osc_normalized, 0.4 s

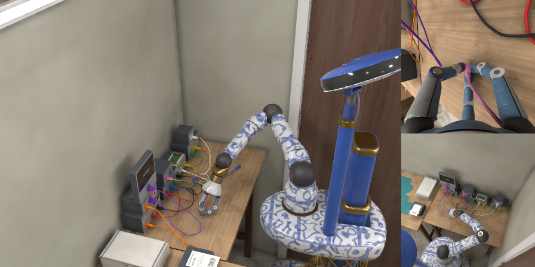R 486 78 860, 30 51 -81, -42 -69 -59, 7, tips 0 -13 146, 9 6 145, -9 6 145. Base. Camera 140 1453 2189, 20 -82 -54, -98 -21 -4

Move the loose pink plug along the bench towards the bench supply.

[0.000, 0.001, -0.006, 0.000, 0.000, 0.000, 0.68, 0.000, -0.098, 0.018, 0.086, 0.048, 0.023, -0.086, 0.053, 0.022, 0.000, 0.000, 0.000]
